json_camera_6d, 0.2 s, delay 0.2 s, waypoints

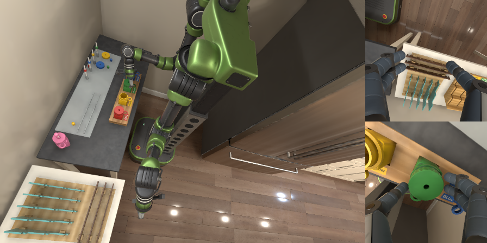R -380 -278 1215, -35 35 87, -40 -89 21, 61, tips 0 -39 145, 12 38 147, -12 38 146. L -189 351 769, -33 41 85, 8 91 -40, 70, tips 0 44 146, 12 -43 147, -12 -43 147. Base. Camera 2012, 33 -40 -85
{"right": {"position": [-0.380, -0.278, 1.215], "rotation": [-0.848, 0.273, -0.454, -0.397, -0.894, 0.206], "gripper": 0.061, "thumb": [0.000, -0.039, 0.145], "index": [0.012, 0.038, 0.147], "middle": [-0.012, 0.038, 0.146]}, "left": {"position": [-0.189, 0.351, 0.769], "rotation": [0.941, 0.059, 0.333, 0.085, 0.912, -0.402], "gripper": 0.070, "thumb": [0.000, 0.044, 0.146], "index": [0.012, -0.043, 0.147], "middle": [-0.012, -0.043, 0.147]}, "base": [0.000, 0.000, 0.000]}

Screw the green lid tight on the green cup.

{"right": {"position": [-0.380, -0.278, 1.215], "rotation": [-0.851, 0.269, -0.452, -0.393, -0.896, 0.207], "gripper": 0.051, "thumb": [0.000, -0.034, 0.145], "index": [0.012, 0.033, 0.147], "middle": [-0.012, 0.033, 0.146]}, "left": {"position": [-0.189, 0.351, 0.769], "rotation": [0.941, 0.059, 0.333, 0.085, 0.912, -0.402], "gripper": 0.070, "thumb": [0.000, 0.044, 0.146], "index": [0.012, -0.043, 0.147], "middle": [-0.012, -0.043, 0.147]}, "base": [0.000, 0.000, 0.000]}
